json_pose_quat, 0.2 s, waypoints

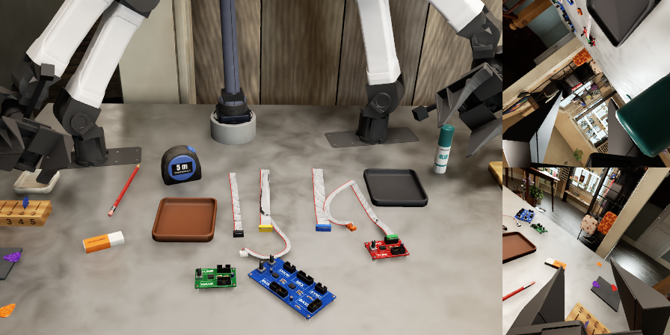R 267 -336 130, 94 29 -17, 33 -74 58, 75. L 293 353 117, 83 -51 -24, 23 70 -68, 75. Camera 1047 -132 550, -85 14 -52, 16 99 0
{"right": {"position": [0.267, -0.336, 0.130], "rotation": [0.106, 0.686, 0.341, 0.634], "gripper": 0.075}, "left": {"position": [0.293, 0.353, 0.117], "rotation": [0.488, -0.088, 0.781, -0.380], "gripper": 0.075}}

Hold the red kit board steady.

{}
